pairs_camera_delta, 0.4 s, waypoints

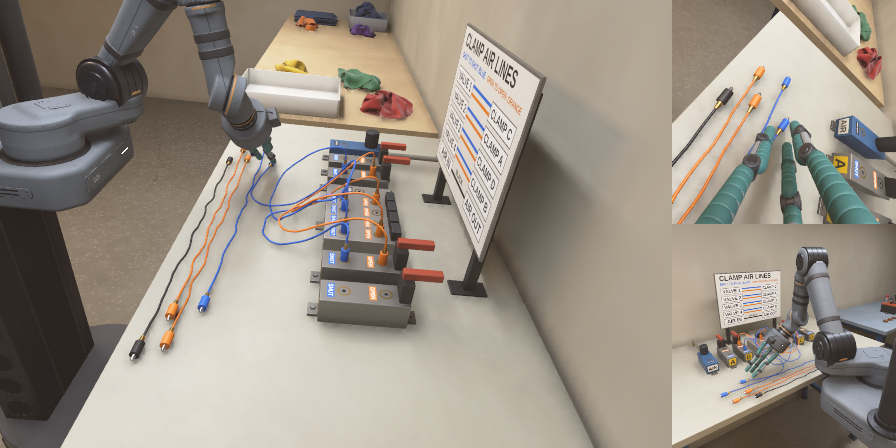R -179 -182 1149, 11 24 97, 27 -94 20, 28. Base. Camera 1362, 10 -83 -54

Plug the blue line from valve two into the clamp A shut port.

position x=+7 y=+7 z=+37 rotation rx=+0.2 ry=-1.1 rz=-1.0 | base forward=+0 left=+0 turn_left=+0.0
